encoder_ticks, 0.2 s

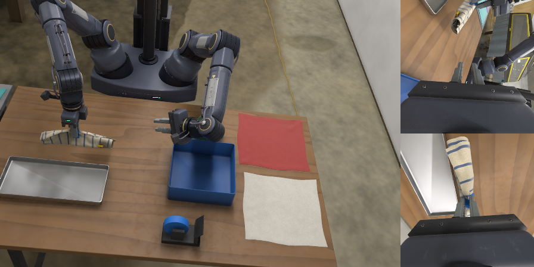R joints 6 37 21 82 -35 69 -63, 542 -191 127, 5 0 -100, -100 3 -5, 10. L joints 3 50 0 61 -148 -99 -47, 516 93 180, -43 -76 -48, -48 -26 84, 20. Torso joints 414. Base. Camera 1541 139 1248, -68 7 -73, -3 99 12
2120,2465,2288,2981,1647,2829,1331,10,2085,2621,2052,2746,365,919,1508,20,414,0,0,2048

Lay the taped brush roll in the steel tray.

2130,2494,2282,2918,1645,2843,1300,9,2085,2621,2052,2746,365,918,1508,20,414,0,0,2048
